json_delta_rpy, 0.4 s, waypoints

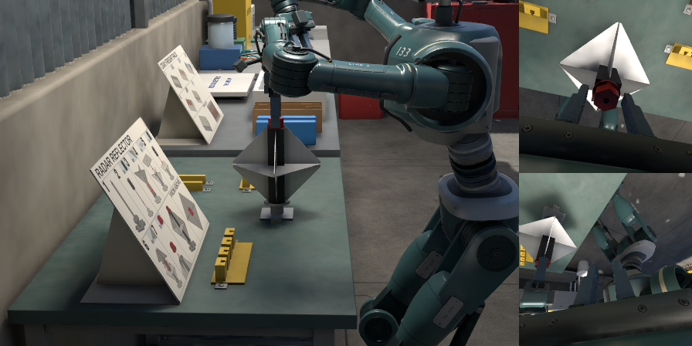R 340 -243 353, -38 39 -83, -71 -71 -1, 22. L 407 -18 240, 0 1 -100, 1 -100 -1, 50. Base. Camera 296 1805 664, 8 -95 -29, -100 -8 -2

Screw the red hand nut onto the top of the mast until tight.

{"right": {"position": {"x": 0.2, "y": 0.1, "z": -0.1}}, "left": {"position": {"x": -0.2, "y": 4.5, "z": 28.7}}, "base": {"forward": -0.1, "left": -0.1, "turn_left": 0.0}}
